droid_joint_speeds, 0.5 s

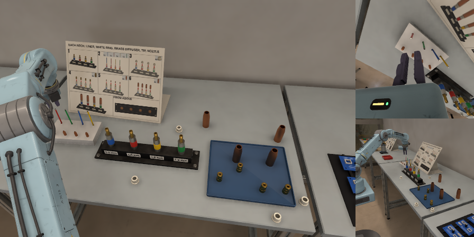R joints -29 54 -8 52 -6 73 134, 696 333 147, 17 19 -97, 72 -70 -1, 13. Torso joints 506. Base. Camera 48 -173 717, 71 6 -70, 6 -100 -3

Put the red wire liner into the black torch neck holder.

[-0.04, 0.05, -0.05, -0.05, 0.03, -0.05, 0.19, 0.81, 0.000, 0.000, 0.000, 0.000]
